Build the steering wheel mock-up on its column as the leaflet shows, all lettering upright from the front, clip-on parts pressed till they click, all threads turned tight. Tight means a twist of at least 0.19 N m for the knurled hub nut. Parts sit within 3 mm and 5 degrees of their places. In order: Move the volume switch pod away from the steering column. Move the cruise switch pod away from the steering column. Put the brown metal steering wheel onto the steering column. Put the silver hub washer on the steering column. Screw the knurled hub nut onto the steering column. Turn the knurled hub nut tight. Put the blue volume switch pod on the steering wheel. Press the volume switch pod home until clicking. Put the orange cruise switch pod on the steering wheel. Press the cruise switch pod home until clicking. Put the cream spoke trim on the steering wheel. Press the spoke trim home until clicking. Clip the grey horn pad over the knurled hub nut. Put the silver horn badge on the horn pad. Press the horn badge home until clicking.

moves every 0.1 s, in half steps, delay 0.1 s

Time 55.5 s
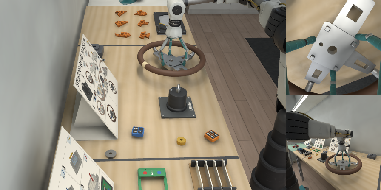C537 R543728638500600500584500555106t500448699i555531700m445531699e631644654

R522432397500520500500e492500498
R524438391500522500500e486496496
R521442387498524499500i444471488e476494498
R519444386499524497500
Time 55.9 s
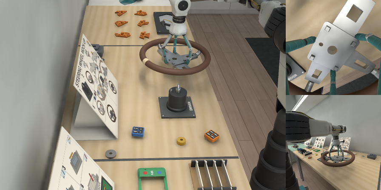C537 R546719622499600500589501545106t500448699i555531700m445531699e629644654

R515444386499524497500
R510442386500524500500
R506444386500524500500
R501444385500524500500
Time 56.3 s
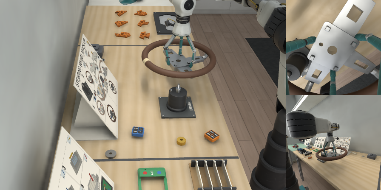C537 R548711604500600500595500532106t500448699i555531700m445530699e620641653

R496444387498524499500
R489444387498524499500e419464476
R487448386500524500500e413458471
R487456386500522500500e413456466
